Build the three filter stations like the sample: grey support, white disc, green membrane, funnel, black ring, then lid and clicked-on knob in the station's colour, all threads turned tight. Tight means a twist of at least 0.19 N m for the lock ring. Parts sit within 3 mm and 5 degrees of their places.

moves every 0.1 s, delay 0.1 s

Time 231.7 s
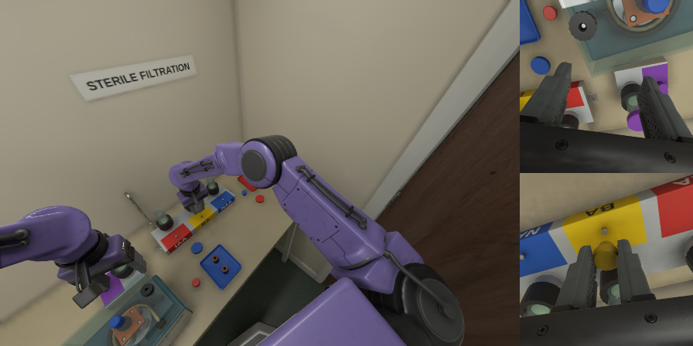C544 R437652351493600507425500434024e504554312 L418620282500600500411500455068e412514216

R502525502
R501526501
R500521501
R500517499
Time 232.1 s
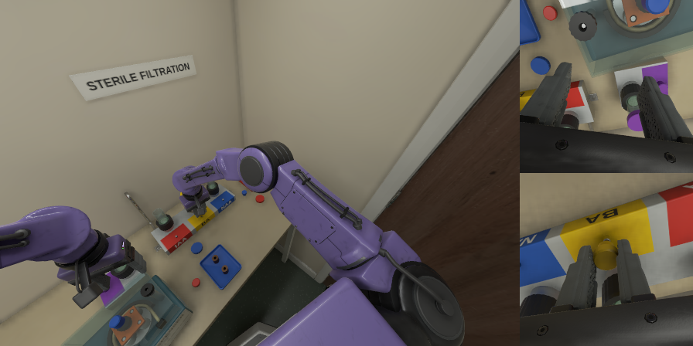C544 R437658352494600507425500434024e503558313 L418620282500600500411500455068e412514216

R500511500
R500508499
R500505500
hold
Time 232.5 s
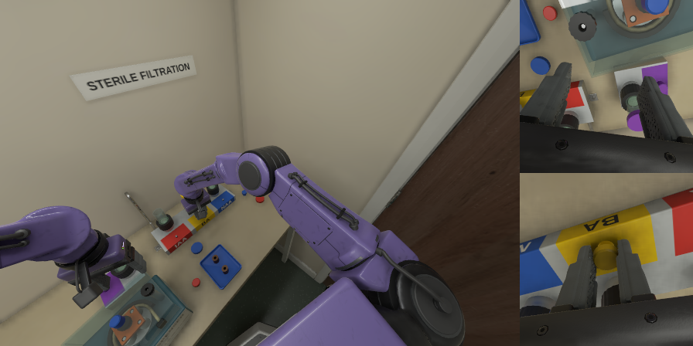C544 R437662352493600507425500433024e502561313 L418620282500600500411500455068e412514216

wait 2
R501506500
R501511500
R501515500
R501518500
